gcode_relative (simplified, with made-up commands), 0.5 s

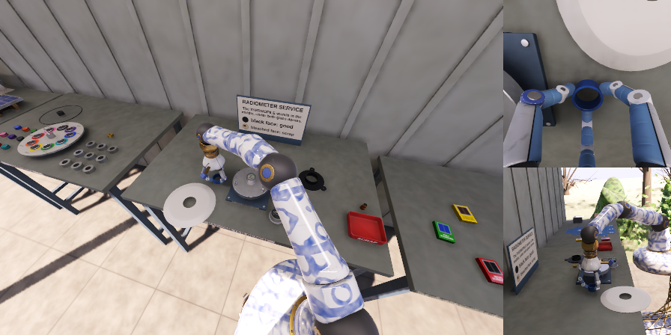R 464 470 30, 0 -2 -100, 49 87 -2, 42, tips 0 -29 146, 26 14 146, -24 14 146. Base. Head 17 48. Camera 16 174 672, 64 19 -74, 29 -96 0

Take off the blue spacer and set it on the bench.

G91 G1 X-0.5 Y0.3 Z-9.3 A0.0 B0.0 C0.0 S26.9
M100 (thumb) 0.0 -4.2 1.9
M100 (index) 6.9 3.1 2.6
M100 (middle) -6.9 4.1 3.5
